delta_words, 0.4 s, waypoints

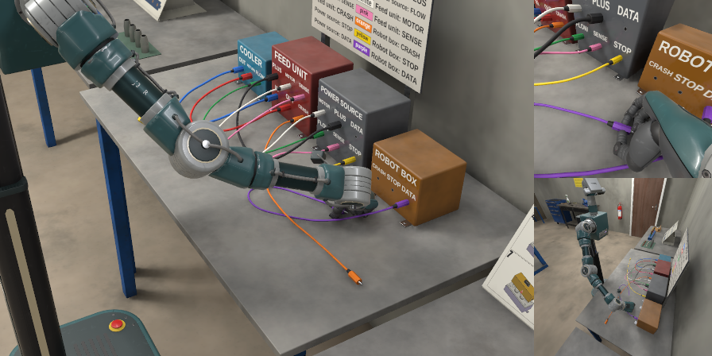R 162 993 1303, -33 91 26, 64 1 77, 1, tips 17 35 106, 18 57 107, 7 43 67, -9 40 59, -21 39 54. Base. Camera 989, 0 57 82, 100 0 0

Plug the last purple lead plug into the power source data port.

R up 23 away 2 cw 3 close 1t501510495i502489494m500501497r500501498l500501498 B500500500
